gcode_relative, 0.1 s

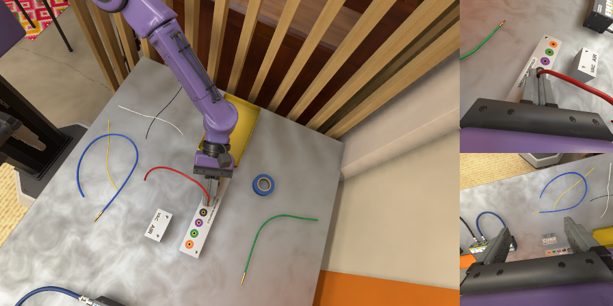R 405 -130 275, 0 0 -100, 0 100 0, 94. L 699 2 52, 26 -78 -57, -95 -32 0, 4. Camera 702 -126 683, -1 40 -92, 91 39 16

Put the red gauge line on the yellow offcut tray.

T2 G91 G1 X0.0 Y0.0 Z7.0 A0.0 B0.0 C0.0 S0.2
